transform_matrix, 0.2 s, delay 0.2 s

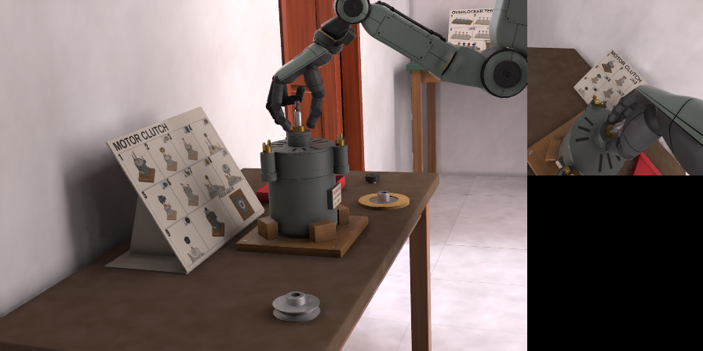R 475 326 258, 0 0 -100, 82 57 0, 32, tips 19 31 148, 31 81 150, 8 82 149, -13 49 80. Camera -480 1599 539, 62 -75 -24, -78 -63 -7
matrix: -0.567 0.824 -0.004 0.475 0.824 0.567 -0.001 0.326 0.002 -0.004 -1.000 0.258; gripper: 0.032; thumb: 0.019 0.031 0.148; index: 0.031 0.081 0.150; middle: 0.008 0.082 0.149; ring: -0.013 0.049 0.080

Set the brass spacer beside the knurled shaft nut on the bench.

matrix: -0.566 0.824 0.000 0.475 0.824 0.566 0.002 0.327 0.002 0.001 -1.000 0.256; gripper: 0.024; thumb: 0.019 0.035 0.148; index: 0.031 0.077 0.150; middle: 0.008 0.078 0.149
